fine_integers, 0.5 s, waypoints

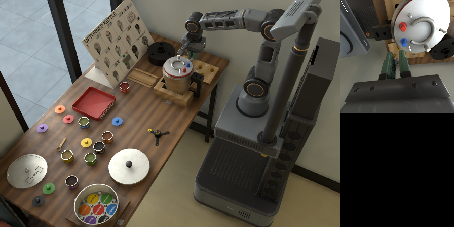R 381 2 252, 0 -1 -100, 100 0 0, 12. Base. Camera -59 1211 1420, 26 -57 -78, -91 -42 0
38077,199,25236,22197,22114,-104,1233,0,0,0

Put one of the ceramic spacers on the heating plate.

41509,7344,23268,20369,23876,-153,48,17,0,-3
